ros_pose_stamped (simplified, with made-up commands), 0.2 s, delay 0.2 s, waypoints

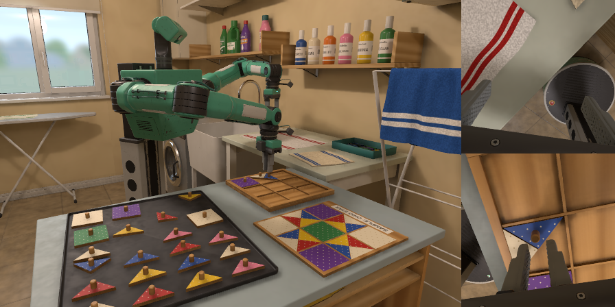R 566 -6 59, 0 -1 -100, 85 -53 0, 21. L 406 413 221, 0 0 -100, 0 -100 0, 110. Base. Camera 1021 -1093 439, -48 84 -26, 87 50 -1
right_pose: {position: {x: 0.5659, y: -0.0060, z: 0.0590}, orientation: {x: 0.874, y: 0.486, z: -0.003, w: 0.004}}
right_gripper: {position: 0.0207}
left_pose: {position: {x: 0.4057, y: 0.4128, z: 0.2212}, orientation: {x: 1.000, y: 0.001, z: -0.001, w: 0.001}}
left_gripper: {position: 0.1100}
base: {forward: 0.0000, left: 0.0000, turn_left: 0.000}

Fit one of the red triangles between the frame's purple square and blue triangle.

right_pose: {position: {x: 0.5634, y: -0.0398, z: 0.0723}, orientation: {x: 0.869, y: 0.494, z: -0.003, w: 0.000}}
right_gripper: {position: 0.0307}
left_pose: {position: {x: 0.4058, y: 0.4125, z: 0.2213}, orientation: {x: 1.000, y: 0.001, z: 0.000, w: 0.000}}
base: {forward: 0.0001, left: 0.0003, turn_left: 0.001}
